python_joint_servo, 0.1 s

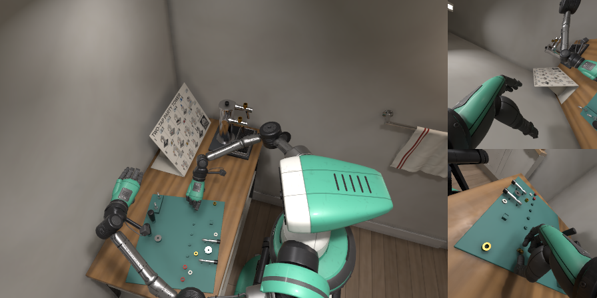R joints 75 54 -88 89 113 -56 -76, 485 -169 813, 7 0 -100, -11 99 -1, 11, tips 17 29 106, 18 66 108, 6 43 74, -10 40 66, -22 39 60. L joints 82 25 -42 65 108 -67 -73, 643 31 1162, 42 -50 -76, 14 86 -49, 96, tips 15 12 123, 21 -106 124, 4 -106 125, -13 -107 122, -28 -104 102. Torso joints 253. Base. Camera 169 501 2084, 18 -62 -76, -95 -30 2
right.servo_j([1.314, 0.934, -1.532, 1.555, 1.967, -0.986, -1.319])
right.gripper.move(0.011)
right.move_thumb(0.017, 0.029, 0.106)
right.move_index(0.018, 0.066, 0.108)
right.move_middle(0.006, 0.043, 0.074)
right.move_ring(-0.010, 0.040, 0.066)
right.move_little(-0.022, 0.039, 0.060)
left.servo_j([1.423, 0.433, -0.740, 1.141, 1.886, -1.163, -1.269])
left.gripper.move(0.096)
left.move_thumb(0.015, 0.012, 0.123)
left.move_index(0.021, -0.106, 0.124)
left.move_middle(0.004, -0.106, 0.125)
left.move_ring(-0.013, -0.107, 0.122)
left.move_little(-0.028, -0.104, 0.102)
torso.move(0.253)
base.move(0.000, 0.000, 0.000)

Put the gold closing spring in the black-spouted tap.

right.servo_j([1.304, 0.914, -1.533, 1.535, 1.967, -0.988, -1.339])
right.move_index(0.017, 0.066, 0.108)
right.move_middle(0.006, 0.043, 0.075)
right.move_little(-0.021, 0.039, 0.059)
left.servo_j([1.423, 0.433, -0.740, 1.139, 1.886, -1.164, -1.270])
